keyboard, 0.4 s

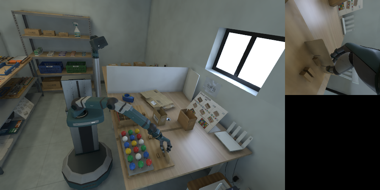R 282 934 727, 16 85 -50, 95 0 31, 18, tips 15 30 124, 24 63 125, 6 64 125. Base. Camera 1761, 5 51 86, 100 -10 0

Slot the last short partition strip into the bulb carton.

> x9 thumb 1 6 0 index 0 -4 0 middle 0 -4 0
